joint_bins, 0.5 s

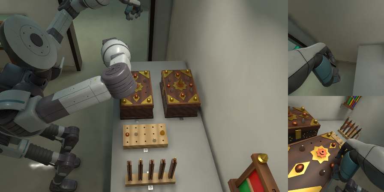R joints 148 -1 -103 107 -77 109 -7, 545 154 160, 1 0 -100, 34 -94 0, 14, tips 24 34 133, 26 83 135, 9 55 92. L joints 151 83 -83 112 70 -103 60, 623 558 375, -1 0 -100, -77 -64 1, 10, tips 24 -37 133, 26 -79 135, 9 -54 93. Torso joints 290. Base. Camera 587 -807 1130, 6 66 -74, 100 -6 2

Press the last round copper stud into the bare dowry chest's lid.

141 170 116 167 124 118 120 19 129 131 127 129 124 127 128 127 126 128 129 128 128 128 129 128 22 128 128 128 128 128 128 128 128 128 128 128 128 128
